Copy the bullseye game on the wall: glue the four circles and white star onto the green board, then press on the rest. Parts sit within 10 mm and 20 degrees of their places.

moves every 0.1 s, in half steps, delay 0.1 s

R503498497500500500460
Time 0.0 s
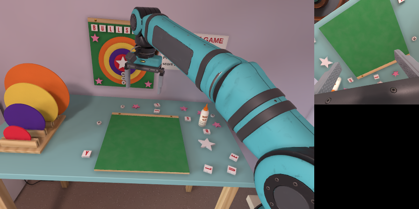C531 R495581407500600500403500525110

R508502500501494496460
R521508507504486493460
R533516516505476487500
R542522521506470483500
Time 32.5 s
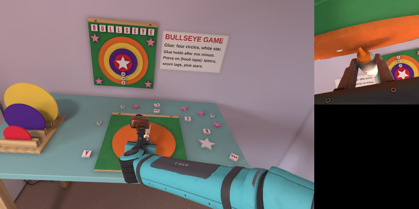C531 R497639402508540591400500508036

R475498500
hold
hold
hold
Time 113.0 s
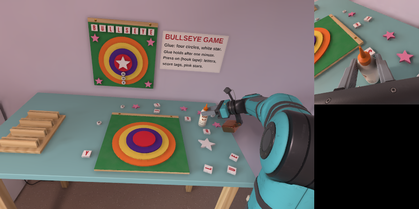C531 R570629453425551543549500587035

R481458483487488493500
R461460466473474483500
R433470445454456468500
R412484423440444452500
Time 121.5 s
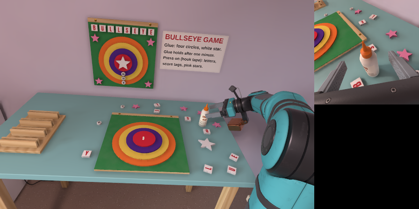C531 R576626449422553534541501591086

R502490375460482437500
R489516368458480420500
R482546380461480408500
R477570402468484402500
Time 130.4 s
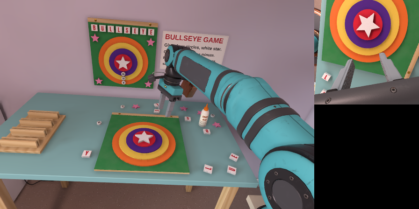C531 R519609415486599491447500585052

R625534479517398523500
R616540489521398524500
R607542501525398525500
R595544515529398526500
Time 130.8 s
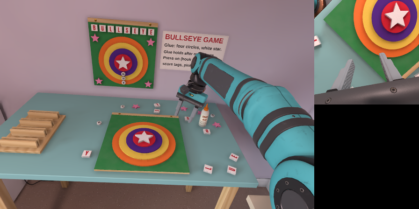C531 R539615412478597490410484541052

R586544527531398526500
R580544536535396525500
R574542543539396526500
R569542548545396525500
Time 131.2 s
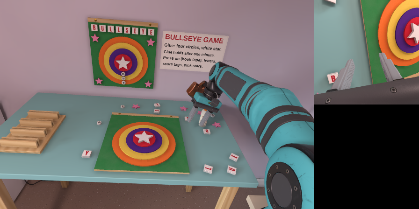C531 R553622417469594491407467482052

R565544553548396524500
R562546558552398523500
R562548560554398521500
R560550558557402520500
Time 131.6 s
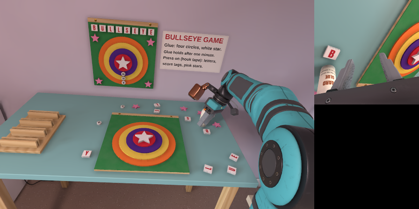C531 R564630426459591495440469426052

R557554555557408518500
R546554546550424514500
R533548533537446509500
R520536519524468504500
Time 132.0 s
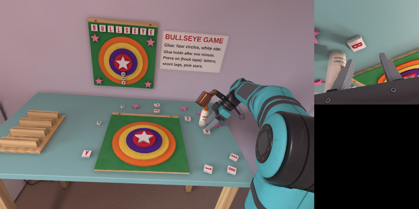C531 R573639435451587500487493401052

hold
hold
hold
R499500498500500500500
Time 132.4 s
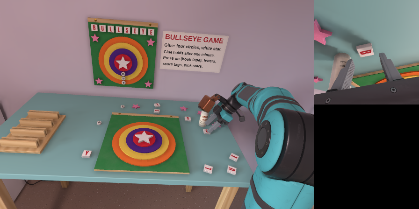C531 R575642437450587502497500400052

hold
R499500498
R500510498
R500520498
R500528498
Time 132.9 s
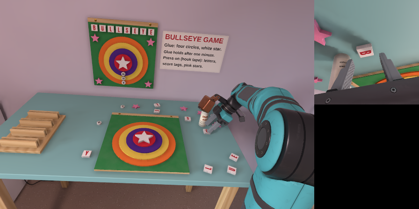C531 R575643437450587502497500400052

R500528498
R499518498
hold
R499502498
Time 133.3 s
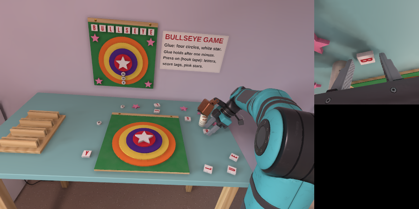C531 R575648437450587502497500400052

hold
R500498498500500500460
R500498498500500500460
R500496498500500500460
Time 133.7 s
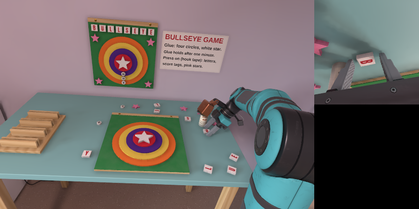C531 R575648437450587502497500400051

R500498498500500500469
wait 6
R498498500
R496498499
hold
R499498498
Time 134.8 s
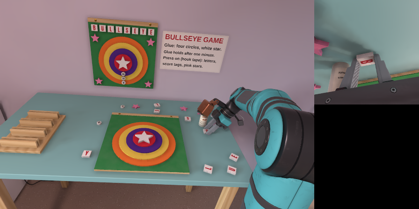C531 R575648437450587502497500400031

hold
hold
R499482498
R497462495498502500500
R488436481490510498500
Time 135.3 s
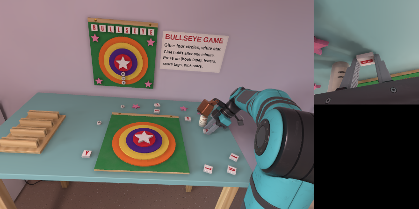C531 R575647437450587502497500400031

R478422462479522493500
R459424432463540485500
R437436411448556477500
R412452413442570469500
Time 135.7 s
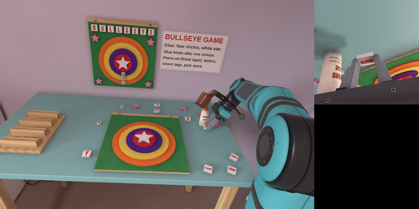C531 R571636430454589497482487402031

R392464428443576464500
R373472455449580457500
R360476474456580454500
R350478490462582452500
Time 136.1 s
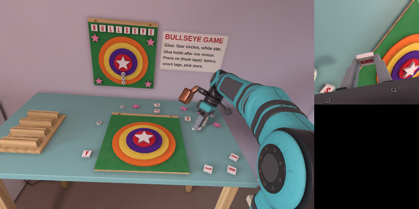C531 R553630419470594484439468427031

R346478500471582450500
R341478509478584447500
R338480516484584447500
R334482523493586445500
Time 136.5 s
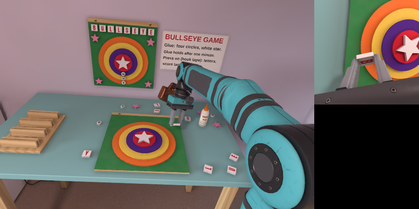C531 R528627419489597477407482469031

R333482527499588444500
R336486532508592442500
R339490537516594442500
R345498547524596442500
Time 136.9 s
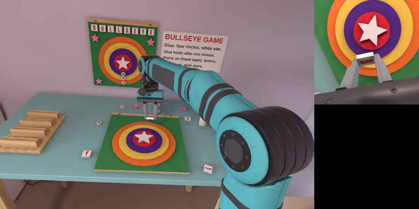C531 R500625424510597477403514519031

R353506555535598443500
R371516565542598446500
R387528574552596449500
R408542583558594454500
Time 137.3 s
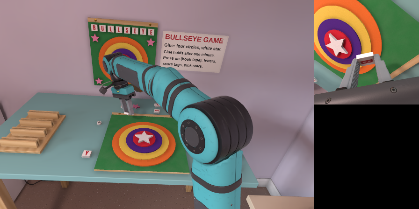C531 R476626434530594484436532570031

R423556588563590460500
R441566582561578470500
R454572569553562478500
R473566545536540486500
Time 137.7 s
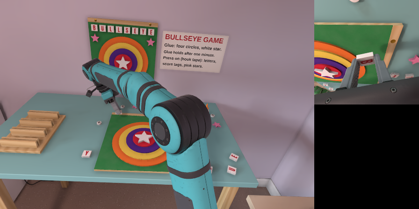C531 R463636448546589496484512598031

R487554521520522493500
R496536507
R500522500
R500510498
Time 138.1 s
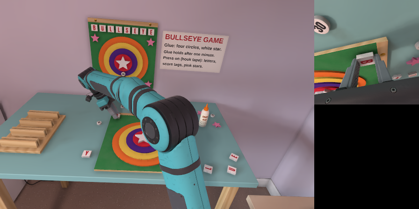C531 R461645453550586501498500600031

hold
hold
R502504499500500500510
hold
R502502499
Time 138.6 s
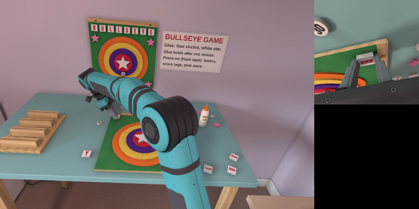C531 R460645453550586501498500600039

hold
R502494499
R502480499
R515464489497496503511
R539446475492492506500
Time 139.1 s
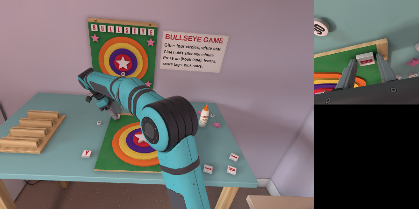C531 R460644453550586501498500600044

R573444454486486509500
R605454433478478513500
R627466420473472516500
R641478411472468520500
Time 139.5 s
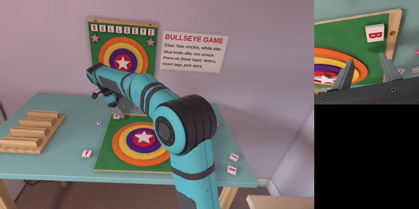C531 R472637445546589497489509599051

R643486409474468521500
R645492410476468521500
R645496410478466521500
R645498410482466524500
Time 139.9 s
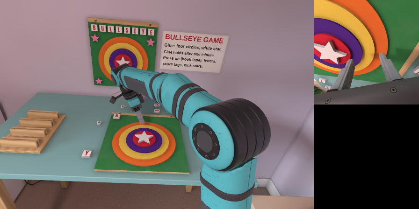C531 R496635431536593491470520593051

R645500410484466523500
R645502410488466524500
R645504412490466522500
R645506412492466523500
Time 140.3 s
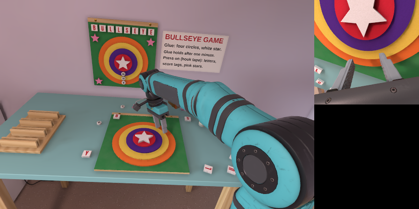C531 R520635417525596489449523583051

R644506414495466521500
R644506414499466520500
R646506414502466519500
R647508412504464519500
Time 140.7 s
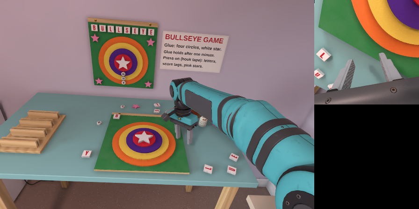C531 R544637403514598490431517570051

R644510414504464517500
R642512417506466516500
R637514420507468512500
R631518425510470511500
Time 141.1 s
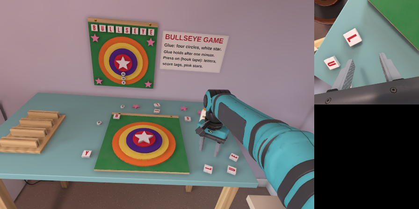C531 R567639389505600494417507556051

R613520435508474508500
R584522452507482504500
R553520470504488501500
hold
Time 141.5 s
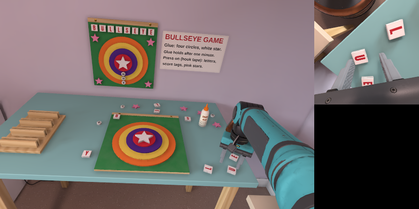C531 R585643379500600499410500544051

hold
hold
hold
R500508498
R503520497
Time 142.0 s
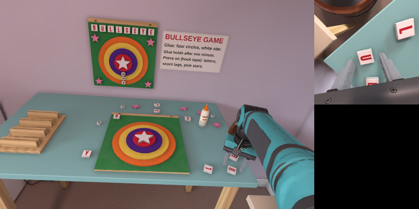C531 R587644378500600500409500542051

R503528497
R502528499502500500500
R500518498
hold
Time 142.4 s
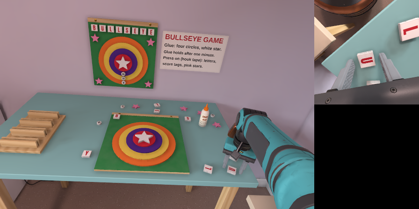C531 R588648378500600500409500542051

hold
hold
R500498500500500500460
R500498500500500500460
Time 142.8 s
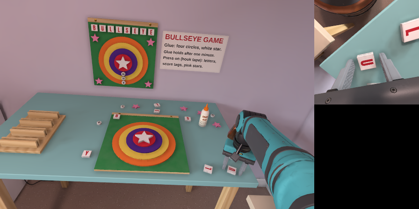C531 R588649377500600500409500542051

R499498498500500500461
R499498498
hold
hold
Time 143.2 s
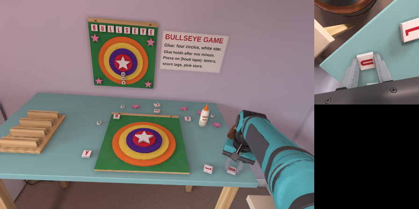C531 R587649377500600500409500542031

R500484500
R493468502
R471456518500508500500
R440452535500516500500
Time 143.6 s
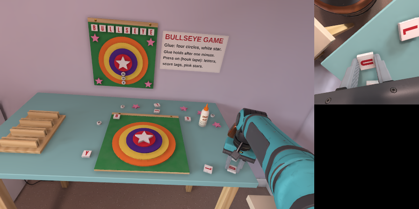C531 R587646378500600500409500542031

R403458561500526500500
R374466578500534500500
R357476591500538500500
R349482597500542502500
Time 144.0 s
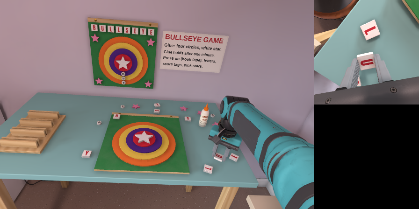C531 R572640388501600500417501555031

R344488598501542502500
R344492598501542502500
R343494598501542502500
R344496598501542502500
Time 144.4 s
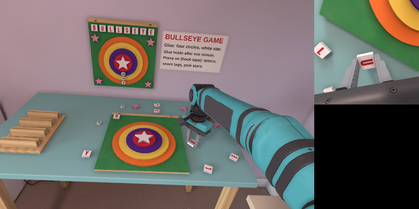C531 R547638404501600500432501573031

R344498598501542502500
R344500598500542502500
R344500598500544502500
R346502599500544502500
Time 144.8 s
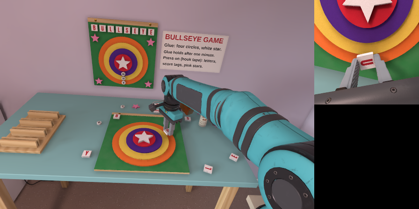C531 R521638420501600500451500587031

R346504599502544500500
R346506599502542500500
R347508597502542500500
R351510596500540502500
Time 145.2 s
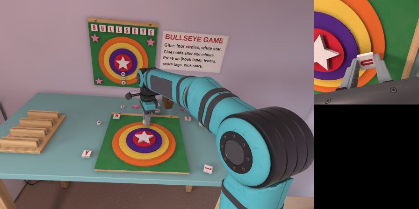C531 R496639437501600500474500597031

R369516583500536502500
R390520570500530502500
R427526546501522502500
R458528527
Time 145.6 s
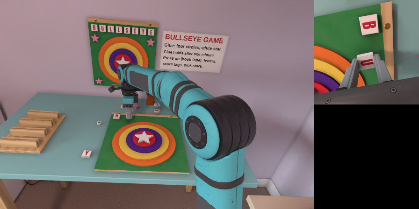C531 R474642450501600499494501600031

R483526510
R493520502
R498512500
hold
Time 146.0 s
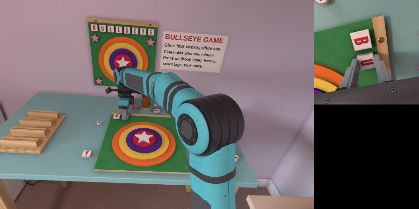C531 R471646453500600500497500600031

hold
R500504498500500500510
hold
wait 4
R500496498
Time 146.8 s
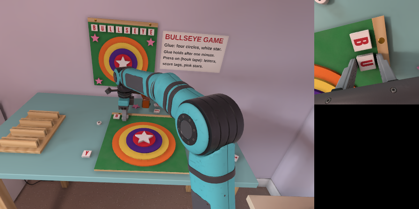C531 R471646453500600500497500600041

R502482499
R508466494500498500511
R531452473500490500500
R562446449500478500500
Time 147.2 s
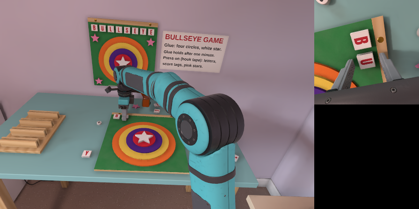C531 R471644453500600500497500600052

R598454419500466500500
R623464400500456500500
R639478386500450500500
R644486381500448500500
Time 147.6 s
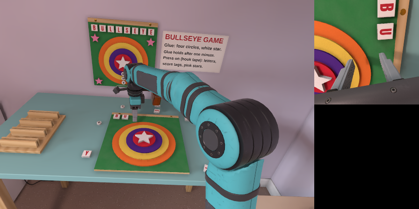C531 R486637440500600500478500598052

R647494379500446500500
R647498379500448500500
R647502379500446498500
R647504379500448498500
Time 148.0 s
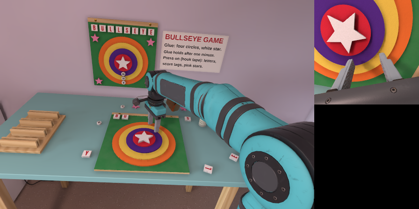C531 R510636421499600500450500586052

R647504379500446498500
R647506379500448498500
R646508381500448498500
R644512381500448498500
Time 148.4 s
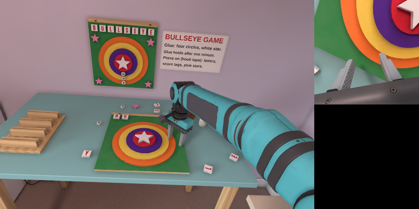C531 R534638401500600501426499567052

R639516386498450500500
R629520393498452500500
R600522417499464498500
R569524445500474498500
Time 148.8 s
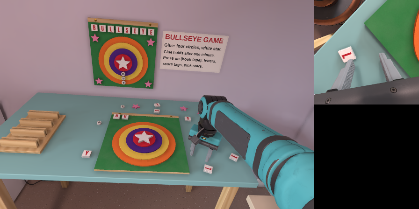C531 R557641383499600500410499544052

R536516472
hold
R505500495
hold
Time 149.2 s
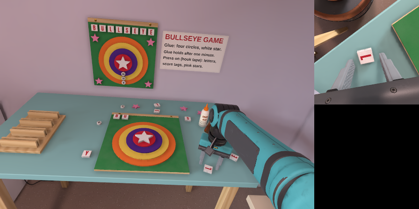C531 R563644378500600500407499536052

hold
hold
R499510498
R499522496500498500500
R501530496
